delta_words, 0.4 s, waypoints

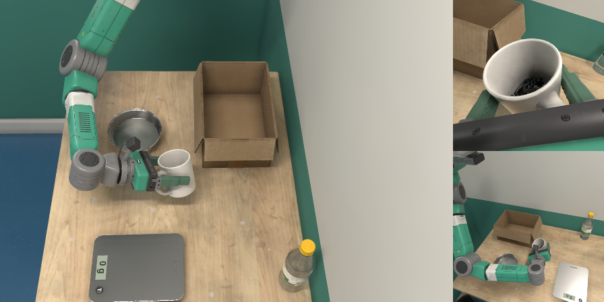R -53 1041 634, 92 32 22, 34 -41 -85, 77. Camera 1163, 5 83 56, 100 -6 0

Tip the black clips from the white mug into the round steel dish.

R left 51 down 6 away 67 tipnear 14 ccw 5 tipright 6 close 10
